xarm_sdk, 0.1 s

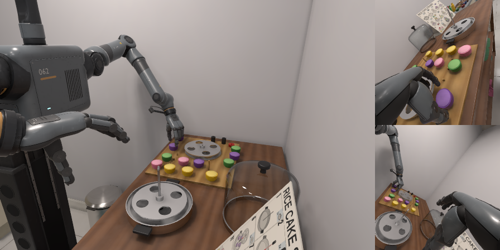R 435 -290 332, 25 44 -86, 44 75 50, 96, tips 17 -13 122, 29 106 123, 6 107 125, -18 107 121. L 396 379 60, 0 0 -100, -76 65 0, 39, tips 16 -9 123, 27 -84 125, 6 -43 75, -13 -41 66. Base. Camera 705 -627 544, -22 91 -35, 97 24 1
right.set_servo_cartesian([435.1, -289.8, 332.0, 149.7, -0.2, 149.8])
right.set_gripper_position(850)
right.move_thumb(16.8, -12.7, 121.9)
right.move_index(29.1, 106.0, 123.5)
right.move_middle(5.6, 107.0, 124.6)
right.move_ring(-18.0, 106.8, 121.1)
left.set_servo_cartesian([396.0, 378.8, 59.7, -179.9, 0.0, -130.4])
left.set_gripper_position(341)
left.move_thumb(16.5, -8.7, 123.2)
left.move_index(27.0, -84.1, 124.8)
left.move_middle(5.6, -43.4, 75.1)
left.move_ring(-13.1, -40.6, 66.2)
base.move(0.0, 0.0, 0.0)

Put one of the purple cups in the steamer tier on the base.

right.set_servo_cartesian([435.3, -289.7, 331.9, 149.7, -0.2, 149.8])
left.set_servo_cartesian([394.6, 377.2, 44.7, -179.8, 0.1, -130.3])
left.set_gripper_position(343)
left.move_thumb(16.6, -8.4, 123.0)
left.move_index(27.5, -83.5, 124.9)
left.move_middle(5.6, -43.4, 74.4)
left.move_ring(-13.4, -41.0, 65.9)
base.move(0.1, 0.0, 0.0)
